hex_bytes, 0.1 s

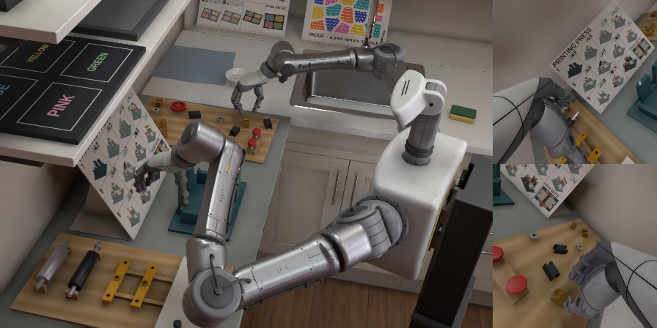R 72 1151 1855, 0 100 0, -100 0 -6, 31, tips 15 27 134, 25 74 135, 6 75 135, -11 75 131. L -140 982 1180, 0 100 0, 88 0 -48, 104, tips 9 10 133, 25 -112 135, 6 -113 135, -11 -113 131. Base. Camera 1235, 4 60 80, 100 -6 0

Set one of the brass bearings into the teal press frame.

806803810800800800B22800800800800800800800800800800800800800800800800800800000800800800800800800800800800800800800800800800
